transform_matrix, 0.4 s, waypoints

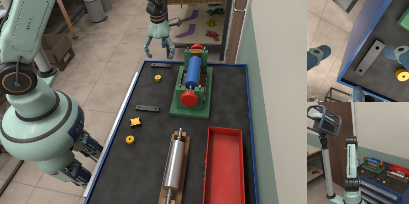R 462 275 1021, 0 -1 -100, -16 -99 1, 88, tips 0 -53 147, 44 25 146, -45 26 146. Base. Camera 542 -523 1572, -13 67 -74, 99 6 -12
matrix: 0.986 -0.165 -0.003 0.462 -0.165 -0.986 -0.009 0.275 -0.002 0.009 -1.000 1.021; gripper: 0.088; thumb: 0.000 -0.053 0.147; index: 0.044 0.025 0.146; middle: -0.045 0.026 0.146
base: 0.000 0.000 0.000

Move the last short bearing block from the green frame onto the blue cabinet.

matrix: 0.932 0.361 -0.004 0.492 0.361 -0.932 -0.004 0.267 -0.005 0.002 -1.000 1.091; gripper: 0.058; thumb: 0.000 -0.040 0.146; index: 0.028 0.016 0.146; middle: -0.028 0.016 0.146
